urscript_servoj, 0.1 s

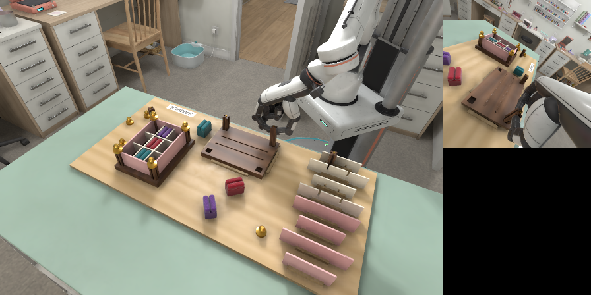R joints -39 -1 126 -58 66 95, 474 195 70, 2 13 -99, 66 -75 -8, 3, tips 25 48 154, 26 81 157, 9 64 89, -14 61 79, -30 57 78. Torso joints 393. Camera 853 740 632, -25 -67 -70, -94 35 1
servoj([-0.6826, -0.0194, 2.1915, -1.0055, 1.1468, 1.6593])
rq_move(249)
set_thumb([0.025, 0.048, 0.154])
set_index([0.026, 0.081, 0.157])
set_middle([0.009, 0.064, 0.089])
set_ring([-0.014, 0.061, 0.079])
set_little([-0.030, 0.057, 0.078])
set_torso([0.393])

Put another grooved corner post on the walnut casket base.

servoj([-0.7488, 0.0622, 2.1343, -1.1099, 1.2773, 1.6691])
rq_move(255)
set_thumb([0.026, 0.058, 0.150])
set_index([0.028, 0.070, 0.151])
set_ring([-0.014, 0.060, 0.079])
set_little([-0.029, 0.057, 0.078])
